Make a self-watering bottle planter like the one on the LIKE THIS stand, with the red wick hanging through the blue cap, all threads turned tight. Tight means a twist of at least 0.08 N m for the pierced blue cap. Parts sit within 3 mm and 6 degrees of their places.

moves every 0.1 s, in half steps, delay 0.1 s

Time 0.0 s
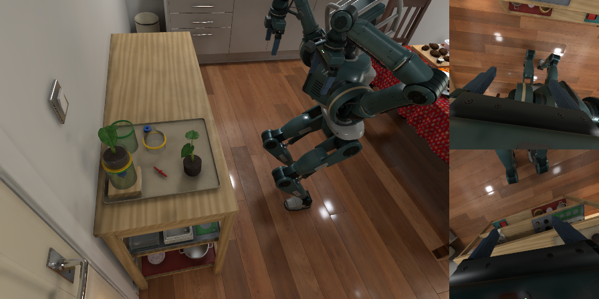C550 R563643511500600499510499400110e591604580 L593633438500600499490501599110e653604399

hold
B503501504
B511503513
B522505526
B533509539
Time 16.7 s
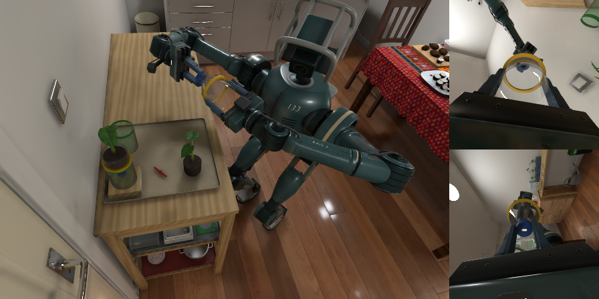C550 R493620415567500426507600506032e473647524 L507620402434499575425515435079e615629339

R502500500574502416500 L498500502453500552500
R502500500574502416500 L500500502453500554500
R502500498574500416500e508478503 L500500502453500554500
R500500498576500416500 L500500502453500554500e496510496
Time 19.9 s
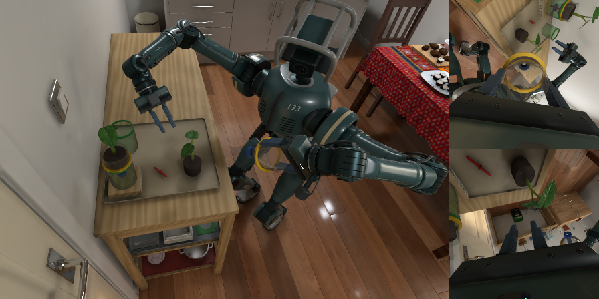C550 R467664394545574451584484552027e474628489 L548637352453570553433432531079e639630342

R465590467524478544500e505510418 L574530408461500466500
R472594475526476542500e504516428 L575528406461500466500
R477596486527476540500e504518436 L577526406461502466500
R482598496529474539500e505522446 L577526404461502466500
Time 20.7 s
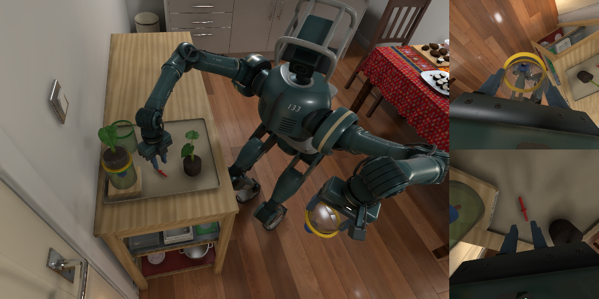C550 R458703390503600497562501578027e477636462 L577648316496600504414495551079e640623347

R498536502e497518490 Le497488508
R500520500e492516501
hold
hold
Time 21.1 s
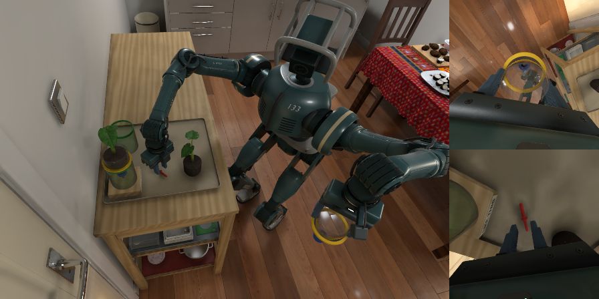C550 R458708390500600500561500580027e477638461 L578648314500600500415500552079e640621348

hold
hold
R506512497
R515526491
R515530491
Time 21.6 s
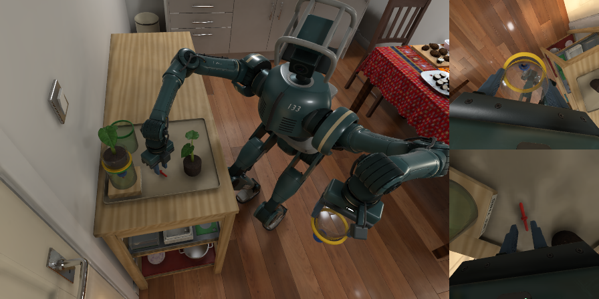C550 R459709389500600500561500579027e477639460 L578648314500600500415500552079e640621348

R508526495
R504520498 L500500500
R500516500500502500473
hold
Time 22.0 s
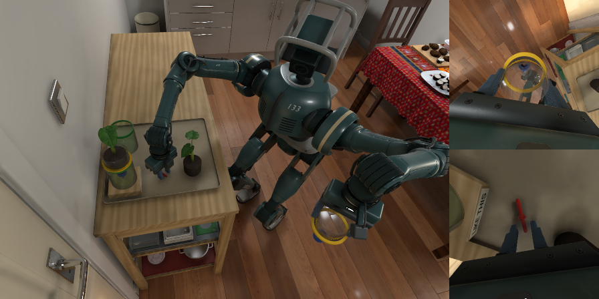C550 R461715388500600500561500579026e476641459 L578648314500600500415500552079e640621347

R500502500
hold
hold
hold
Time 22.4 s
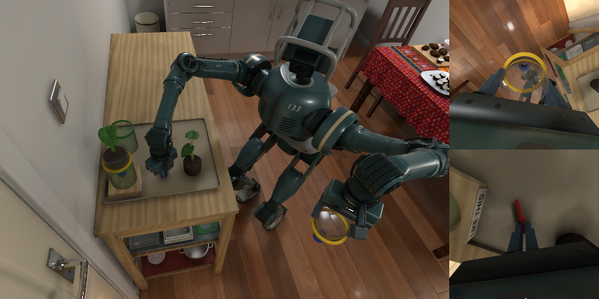C550 R461715388500600500561500579007e476641459 L578648314500600500415500552079e640621347

R500496500
R500476500
R500452500498496500500
R498424498494486501500
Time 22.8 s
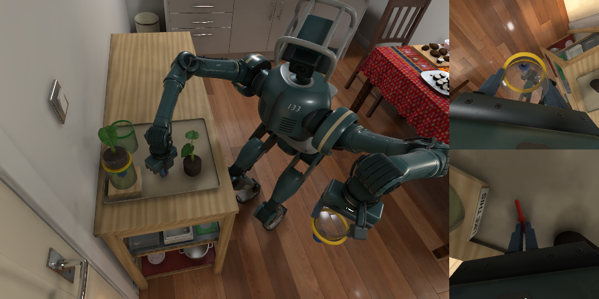C550 R461710388500600500561500580007e477639460 L578648314500600500415500552079e640621347

R498402498490472503500
R500392496484452505500
R501390494479438506500
R499392492477434508500
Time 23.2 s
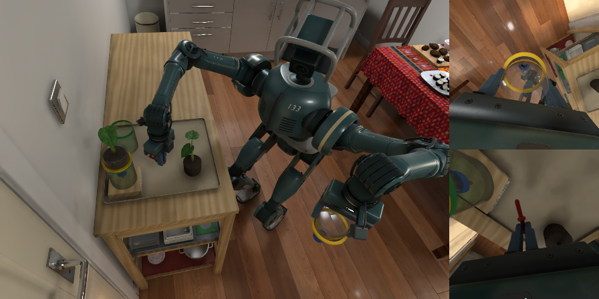C550 R461688387499599488532512594007e477631467 L578648314500600500415500552079e640621347

R501390492477432512500
R507392493477432516500
R519394492476434520500
R541408488476436522500e509474533
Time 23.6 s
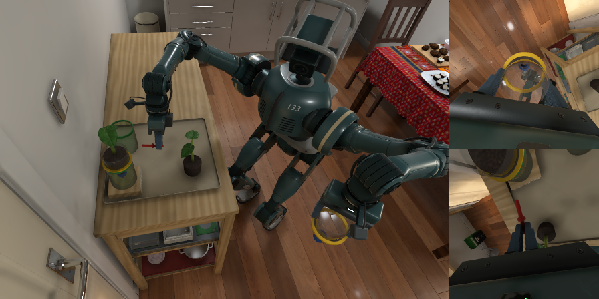C550 R463664386498595469481530594007e477626475 L578648314500600500415500552079e640621347

R566422484476436526500
R588444482477436528500
R600464483477438530500
R604476483477440534500
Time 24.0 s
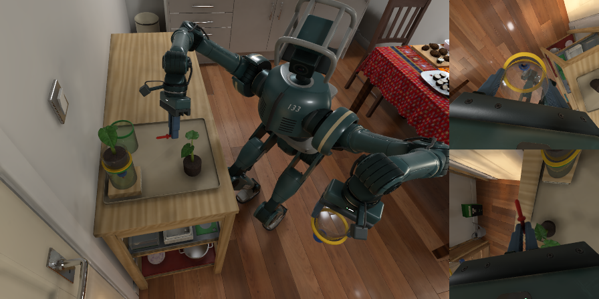C550 R480652383497587452435535568007e479622482 L578648314500600500415500552079e640621348

R606480483477442536500
R608482481479444538500
R604482483478446542500
R586484485478448544500e512484503
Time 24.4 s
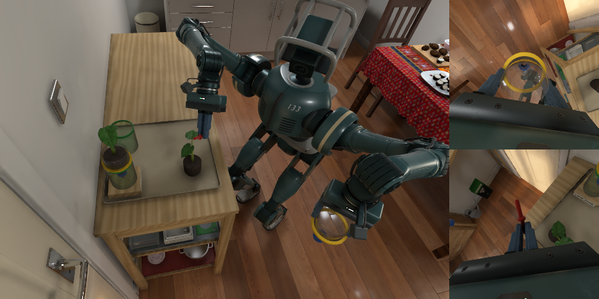C550 R503647379496577436406519529007e480620484 L578648314500600500415500552079e639621348

R561486489480452542500
R531492495488470527500
R510498497
hold
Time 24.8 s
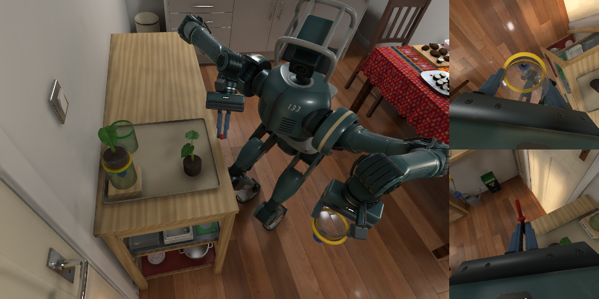C550 R511645378496569428400500505007e481619484 L578648314500600500415500552079e640621348

R500502500500500500500
hold
R498500500
B499500496
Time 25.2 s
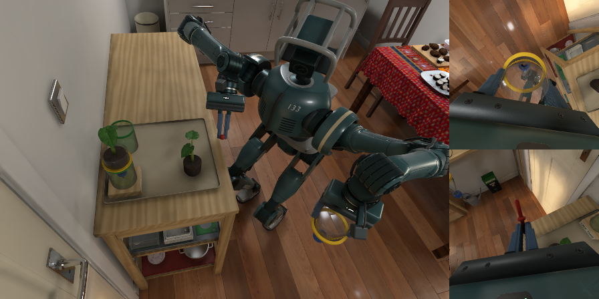C550 R511646378496569427400500505007e481619484 L578648314500600500415500552079e640621348

B499500490
B500500482
B500500475
B500499468
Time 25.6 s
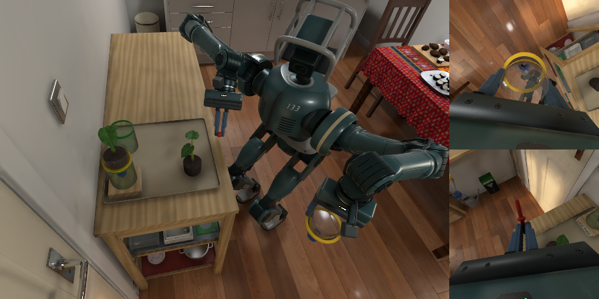C550 R507646382493569428401500510007e482619490 L572648315500600500417500556079e634621345

B500499461
B500500454
B500500448
B500499443
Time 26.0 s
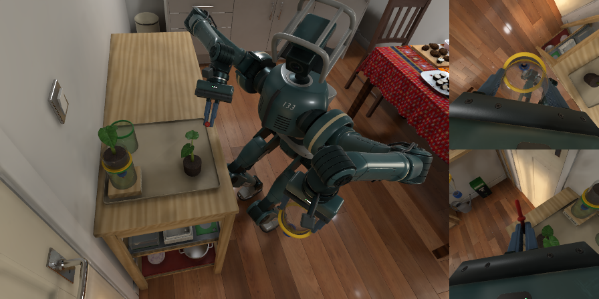C550 R498646393483569429403500523007e487619504 L553648319500600500426500567079e619621341

B500499437
B500499432
B500500428
B500500425
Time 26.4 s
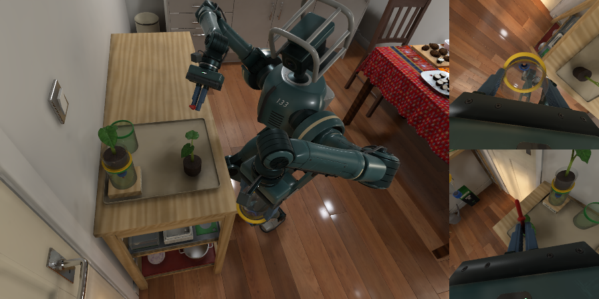C550 R487646413469569434409500542007e498619523 L525648329500600500440500580079e594621337

B500499421
B500499419
B499499417
B499499416
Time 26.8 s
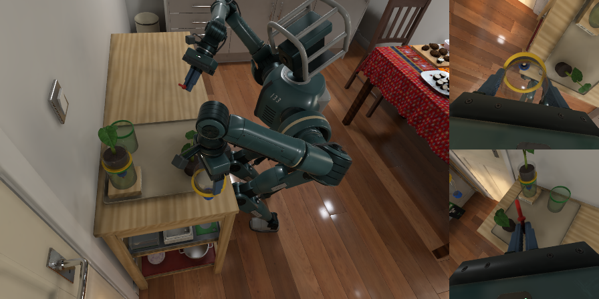C550 R479646440454569443422500563007e517619544 L496648349500600500462500592079e565621340

B500499415
B500499415
B500499416
B500499418
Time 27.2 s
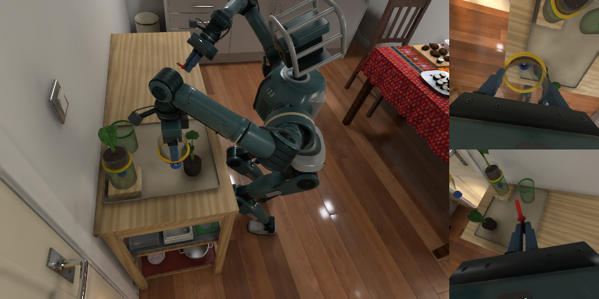C550 R477646469442569457441500580007e540619560 L471648376500600500486500599079e536621350

B500499420
B500499423
B500500426
B499500430
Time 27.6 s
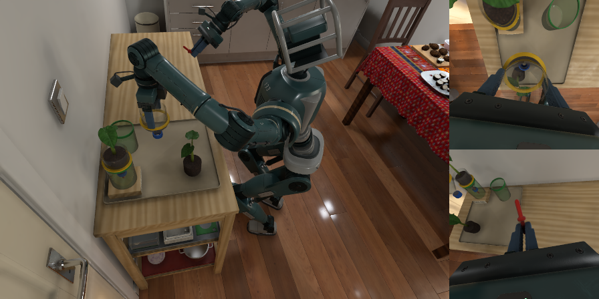C550 R483646495433569471461500592007e565619569 L455648406500600500509500600079e512621366

B499499434
B500499439
B500499445
B500500451
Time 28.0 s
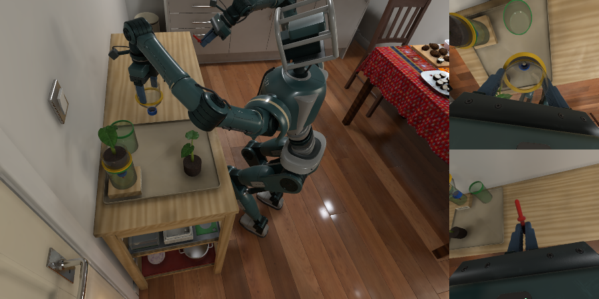C550 R491646514429569484478500598007e586619572 L448648432500600500528500596079e496621382

B500500457
B500500463
B500499470
B500500478
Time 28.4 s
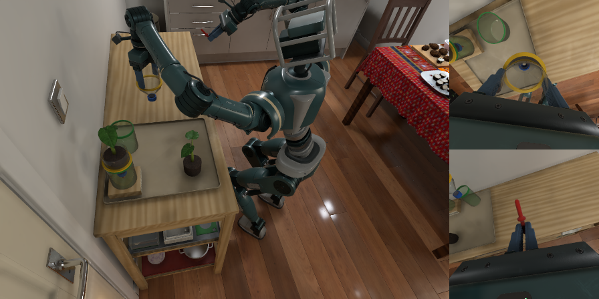C550 R498646525428569493490500599007e599619571 L446648449500600500538500592079e488621393

B500500485
B500500492
hold
hold
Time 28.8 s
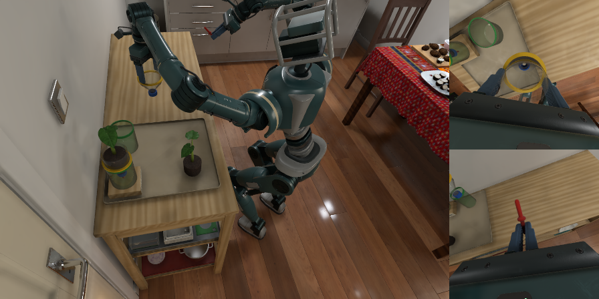C550 R500646528428569495493500600007e602619571 L446648453500600500541500591079e486621396

hold
hold
L498500498500498500500
L487504485500490500500
L473508469500480500500e505500490
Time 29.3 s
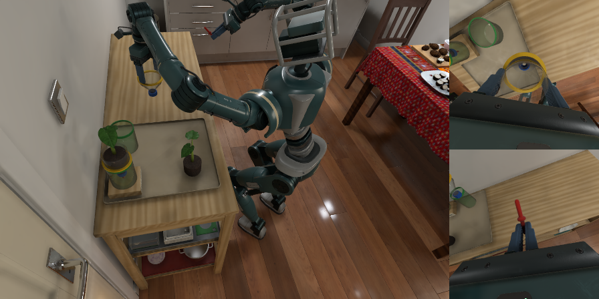C550 R500646527428569495493500600007e602619571 L445648452500600500540500592079e486622396

L456512450500474500500e507500487
L445514437500474500500
L438518430500474500500
L438520430500474502500
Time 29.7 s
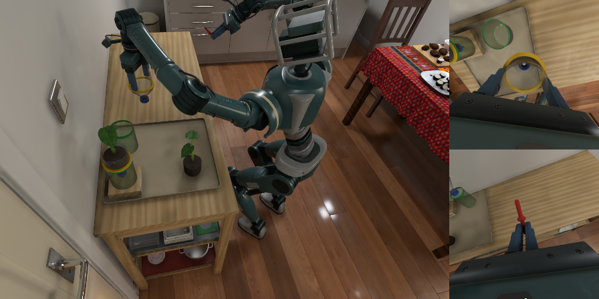C550 R500646527428569495493500600007e602619571 L435651441501600501522499597079e486623393

L438520432498474502500
L442520435498474502500
L451526443500474500500
L462530456500476500500
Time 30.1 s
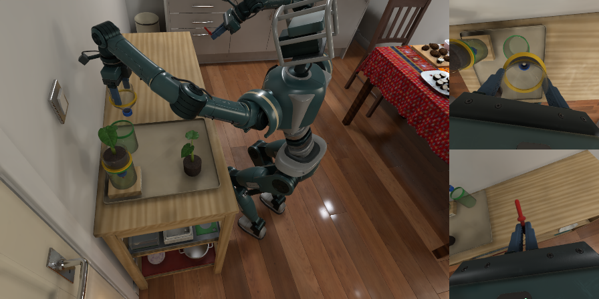C550 R500646528428569495493500600007e602619571 L423655427500600500503500600079e484626393

L478532476498482500500
L491528491500488502500
L498516498500494502500
hold
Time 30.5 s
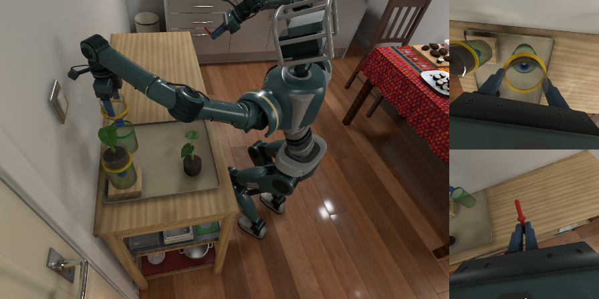C550 R500646528428569495493500600007e602619571 L418662422500600501491499600079e484629391

hold
L500500502500500500500
hold
L500500500
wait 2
L502528502
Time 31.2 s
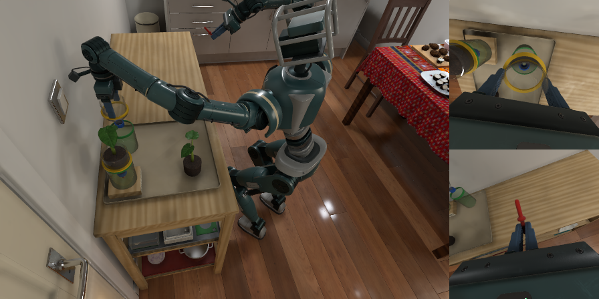C550 R500646527428569495493500600007e602619571 L418662422500600500490500600079e484629392

L502558504
L502578502
L502582502
L502572502e494536479
